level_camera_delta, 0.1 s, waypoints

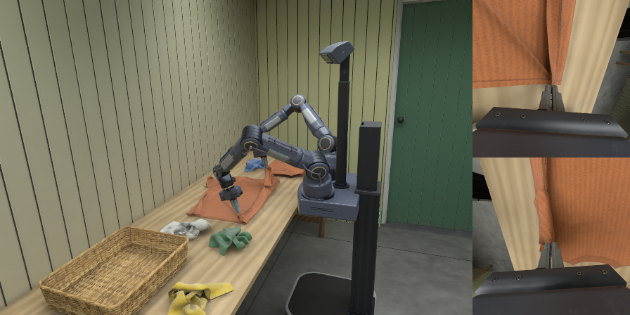R 158 668 2081, 21 97 -9, -89 23 39, 2. L -30 743 1603, 32 94 -14, 86 -35 -38, 2. Base. Camera 1612, -1 28 96, 100 5 0

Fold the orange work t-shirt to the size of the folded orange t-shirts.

R466511515499500497499 L486504506498500495499 B500500500
